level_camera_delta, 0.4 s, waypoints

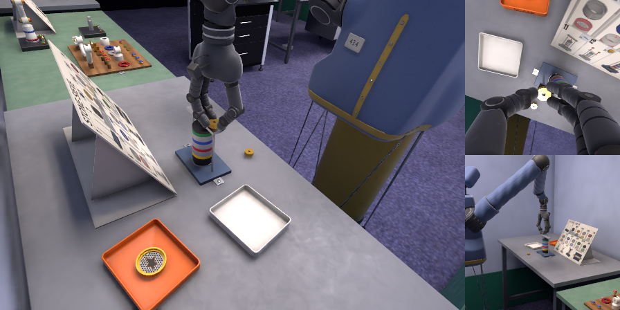R -11 345 528, 1 100 0, -81 1 58, 14, tips 0 -19 176, 15 16 178, -15 19 177. Base. Camera 1347, 5 65 76, 100 -8 0

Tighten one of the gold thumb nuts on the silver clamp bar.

R500502500502590500486t500517493i500489495m500489496 B500500500
